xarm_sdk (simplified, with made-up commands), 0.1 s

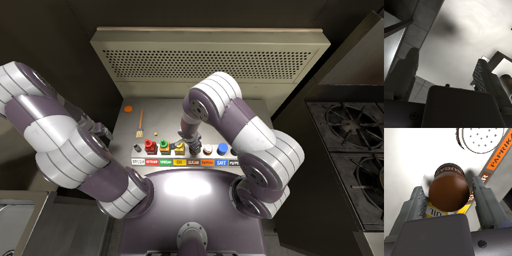R 308 -7 965, 9 -11 -99, -81 -59 0, 62. L 327 449 1014, 8 9 -99, 32 -95 -6, 73. Base. Head 0 60. Camera 8 2 1685, 50 0 -87, 0 -100 0
right.set_servo_cartesian([308.1, -6.9, 965.3, -179.9, -8.2, -53.9])
right.set_gripper_position(560)
left.set_servo_cartesian([326.8, 449.4, 1013.9, -176.7, -6.0, 18.1])
left.set_gripper_position(663)
base.move(0.0, 0.0, 0.0)
head.move(0.1, 60.2)

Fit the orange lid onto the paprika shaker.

right.set_servo_cartesian([309.2, -12.8, 981.6, -180.0, -8.2, -53.9])
left.set_servo_cartesian([385.1, 446.2, 992.4, -176.6, -10.2, 19.1])
